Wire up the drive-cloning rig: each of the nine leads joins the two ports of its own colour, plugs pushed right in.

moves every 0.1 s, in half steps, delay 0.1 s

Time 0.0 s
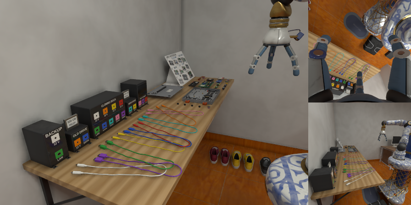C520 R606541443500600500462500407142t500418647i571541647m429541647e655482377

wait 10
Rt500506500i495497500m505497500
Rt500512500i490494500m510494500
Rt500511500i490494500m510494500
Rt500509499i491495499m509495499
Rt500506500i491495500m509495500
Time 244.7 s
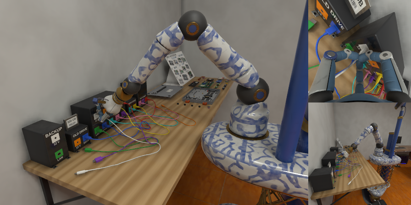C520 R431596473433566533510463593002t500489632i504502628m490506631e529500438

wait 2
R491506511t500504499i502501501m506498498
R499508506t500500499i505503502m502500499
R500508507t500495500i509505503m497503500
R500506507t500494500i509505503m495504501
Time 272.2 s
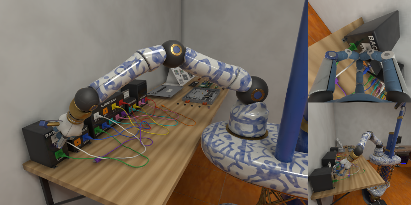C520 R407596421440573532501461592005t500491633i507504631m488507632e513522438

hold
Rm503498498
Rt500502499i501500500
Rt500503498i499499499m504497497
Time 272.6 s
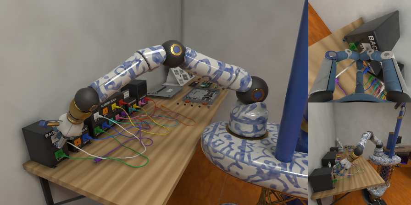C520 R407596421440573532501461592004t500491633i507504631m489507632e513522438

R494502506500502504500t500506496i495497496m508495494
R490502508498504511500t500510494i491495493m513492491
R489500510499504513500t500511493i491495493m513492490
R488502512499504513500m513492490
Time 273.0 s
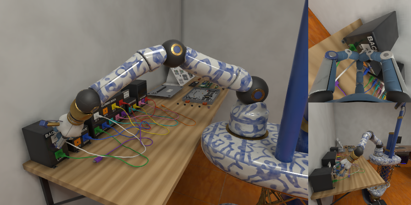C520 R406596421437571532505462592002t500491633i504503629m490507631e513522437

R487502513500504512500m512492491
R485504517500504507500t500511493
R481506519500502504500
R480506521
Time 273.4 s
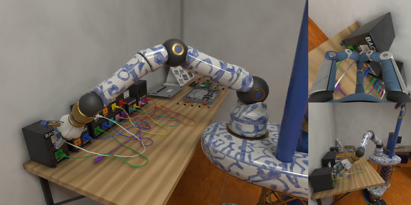C520 R405596421433566534510463592001t500491632i504503629m490507631e514521436

hold
hold
hold
hold
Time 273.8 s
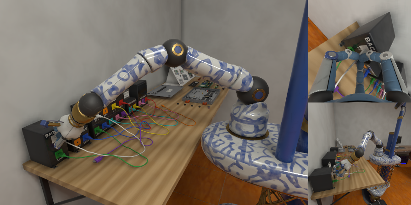C520 R405596421433566533509463592002t500491632i504504629m490507631e513521436

hold
R486504519t500509495i496496496m509493494
Rt500508496i497497497m508494495
R490504520t500504497i501499499m505496497
R494504517t500497500i507502502m500499500
R498502511t500492500i511505503m496501501
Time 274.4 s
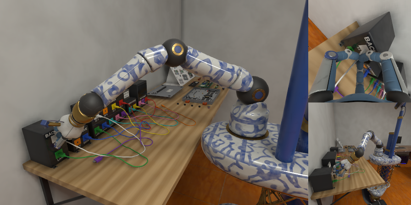C520 R405596422433566533509463592002t500491632i504504629m489507631e514521436

R503502507t500492501i511506504m495502502
Rt500493501
R503500499t500498501i503502501
R505494499498500496500m499501500
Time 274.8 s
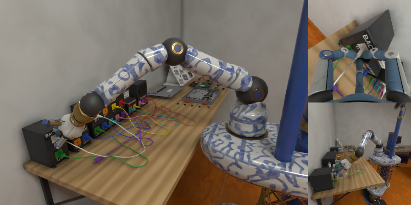C520 R405596423433566534510463592018t500482633i515508632m486508633e514520436

R510488499495500492500t500501500
R514480497495500490500
R519476493494500487500
R521480492495500490500
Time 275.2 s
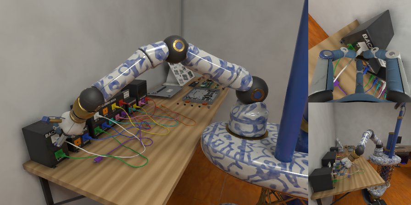C520 R408593421436570532508465593020t500482633i515509632m485509633e515518438

R524482491495500492500
R533480488499500495500
R541478487500496496500m501500500
R540474499500486488500t500501500i499499500
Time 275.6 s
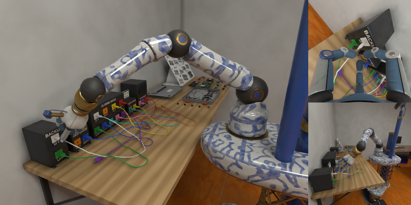C520 R414588418440574530506467594020t500482633i515509632m485509633e518512439

R536474515502476482500
R529486522502472482500
R524500522500470481500
R522514521500470481500
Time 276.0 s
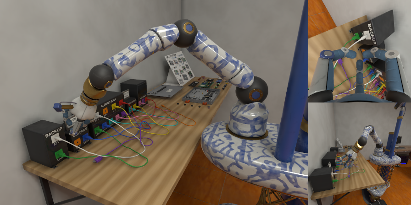C520 R422583419444580522488466593018t500483633i515508632m485509633e524505446

R521524522500468484500
R521528522501468487500
R521528522499468486500
R521528522498466487500
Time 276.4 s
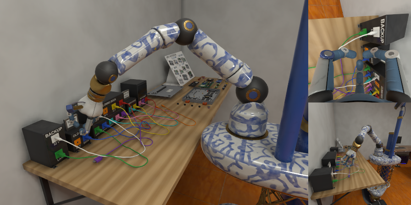C520 R427587423450586510462468587018t500483633i514508632m485509633e526504456

R521528522499466490500
R521528522499466490500
R521528520498466492500e502514532
R520528521497466493500
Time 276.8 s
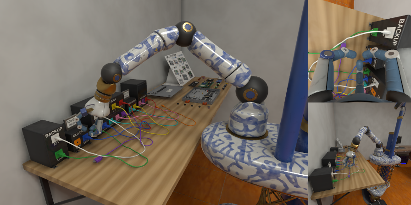C520 R433592426456590497438472574018t500483633i514508632m485509633e527507467

R521530520499466495500
R520534521499466495500
R518536520496464495500
R516540519495464497500
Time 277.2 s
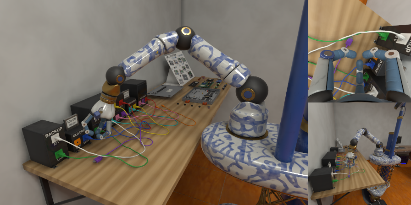C520 R438599430462592486420476555018t500483633i514508632m485509633e529512478

R516542517496466500500
R515542514495466501500
R514540516495468501500
R508532514495476501500
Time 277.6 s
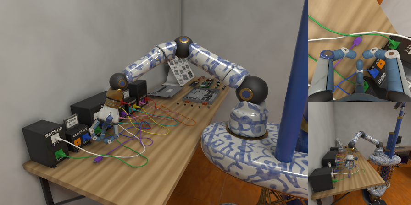C520 R442607432469591473408478533018t500483633i514508632m485509633e529523489

R505522510496484502500
R504512505
R501506503
hold
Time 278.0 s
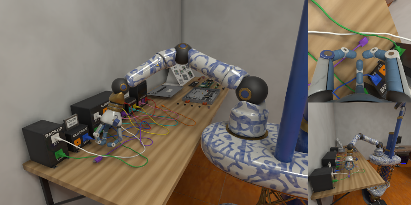C520 R443611434471590466405477521018t500483633i514508632m485509633e530530494

hold
hold
R495514497499498497500
R490526489
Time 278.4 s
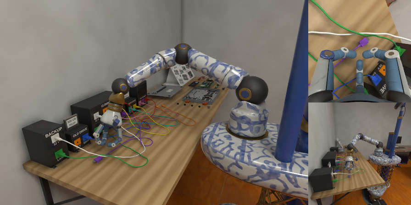C520 R443612434471590466405478521018t500483633i514508632m485509633e530530494

R486534484
R485536482500498500500
R488530486
R492520490
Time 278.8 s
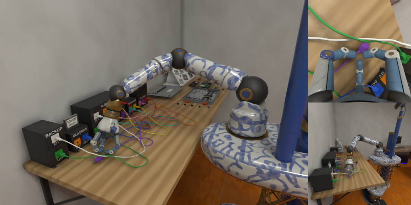C520 R441619429473590466404479519018t500483633i514508632m485509633e525534491

R497510498
hold
hold
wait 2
R496508500501500498500
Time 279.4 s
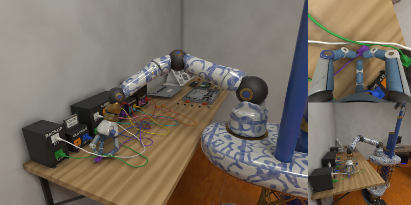C520 R440620428473590466404479519018t500483633i514508632m485509633e524536490

R494514499
R496516500503500499500
R498514503
hold
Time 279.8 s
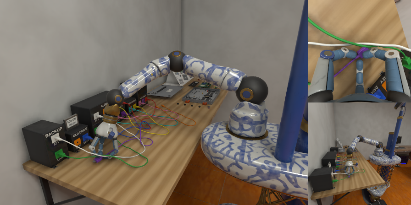C520 R439622428474591467404479519018t500483633i514508632m485509633e523537489

R499508502
Rt500502500i498499501m502498500
Rt500504500i496498501m504497500
R498508503
Rt500502500m504497500
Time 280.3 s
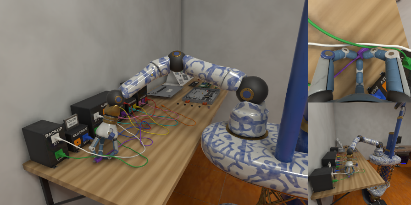C520 R439623428473591467404479519015t500485632i514508632m487508633e522537489

Rt500499500i496497500m501500500
hold
Rt500501499i499500500m502499499
Rt500504498i496498498m504498497
Rt500506497i494497496m507496495
hold
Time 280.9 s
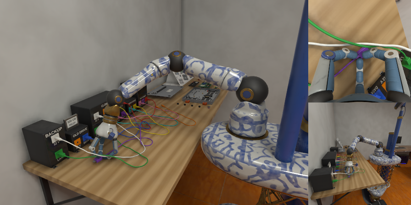C520 R439623428473591467404479519011t500486632i513507632m489507633e523537489

Rt500503498i495498498
R499502502
R499496502
R501490503t500502499i499500501m503498498
